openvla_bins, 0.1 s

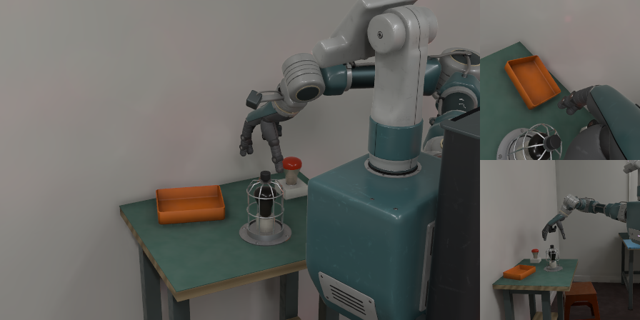R 46 -5 1633, 1 91 41, -59 -33 74, 95, tips 15 -8 124, 24 102 126, 6 102 125, -10 40 66, -21 39 59. Camera 862, -1 -91 -41

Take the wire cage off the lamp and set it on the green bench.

131 127 135 128 128 128 252 128 128 128 128 128 128 128 128 128 128 128 128 128 128 128
